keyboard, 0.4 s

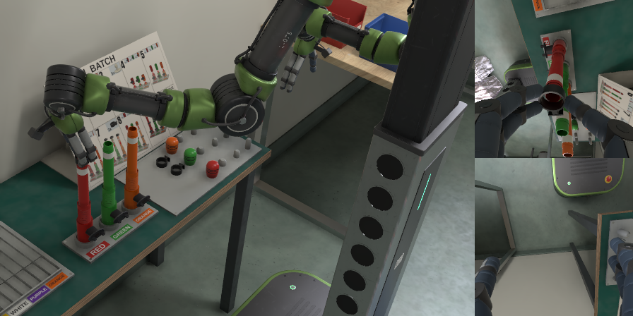R 296 1037 1736, 0 100 0, -60 0 -80, 126, tips 0 -75 146, 12 74 147, -12 74 147. L -244 948 1177, 23 97 11, -61 6 79, 23, tips 0 20 145, 12 -21 146, -12 -21 146. Base. Camera 1984, 6 62 79, 99 -10 0

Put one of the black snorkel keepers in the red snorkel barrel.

L> a1 f41 i1 l2 x14
